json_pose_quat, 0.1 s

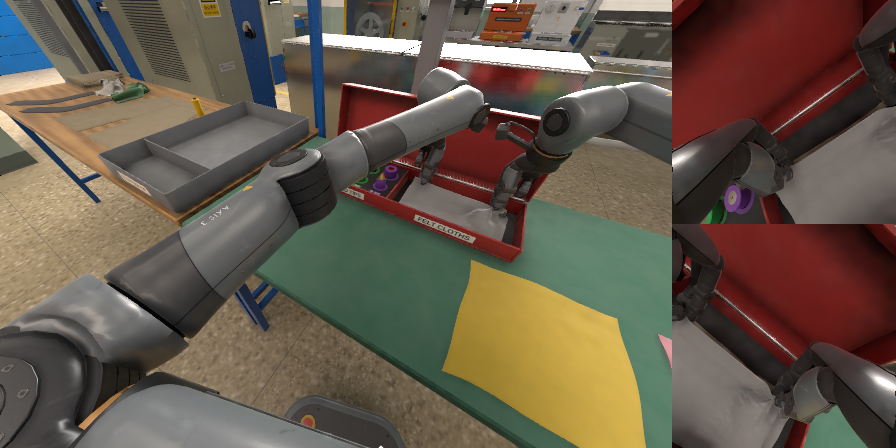R 626 -258 64, -31 10 -95, 90 -28 -32, 0, tips 16 41 122, 24 52 125, 6 51 124, -14 43 57. L 684 -88 65, -33 8 -94, -90 27 34, 0, tips 18 -45 121, 24 -57 126, 6 -54 123, -14 -43 57. Base. Head 14 46. Camera 128 20 418, 68 17 -72, 25 -97 0
{"right": {"position": [0.626, -0.258, 0.064], "rotation": [0.133, -0.794, -0.585, 0.097], "gripper": 0.000, "thumb": [0.016, 0.041, 0.122], "index": [0.024, 0.052, 0.125], "middle": [0.006, 0.051, 0.124], "ring": [-0.014, 0.043, 0.057]}, "left": {"position": [0.684, -0.088, 0.065], "rotation": [0.108, 0.588, -0.791, -0.133], "gripper": 0.000, "thumb": [0.018, -0.045, 0.121], "index": [0.024, -0.057, 0.126], "middle": [0.006, -0.054, 0.123], "ring": [-0.014, -0.043, 0.057]}, "base": [0.000, 0.000, 0.000], "head": [0.249, 0.798]}

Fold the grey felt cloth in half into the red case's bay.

{"right": {"position": [0.629, -0.258, 0.061], "gripper": 0.041, "thumb": [0.017, 0.012, 0.124], "index": [0.027, 0.081, 0.126], "middle": [0.006, 0.079, 0.125], "ring": [-0.014, 0.041, 0.064]}, "left": {"position": [0.686, -0.089, 0.062], "rotation": [0.107, 0.588, -0.791, -0.134], "gripper": 0.038, "thumb": [0.017, -0.013, 0.124], "index": [0.027, -0.079, 0.126], "middle": [0.006, -0.078, 0.125], "ring": [-0.014, -0.042, 0.064]}}
